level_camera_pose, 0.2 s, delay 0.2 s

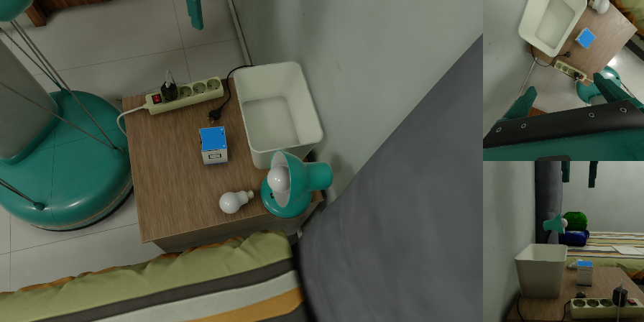R -42 500 531, 0 100 0, -52 0 -85, 110. Camera 900, 1 92 38, 100 -1 0
R490625383500600500448500415110

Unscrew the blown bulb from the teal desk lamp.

R489627383
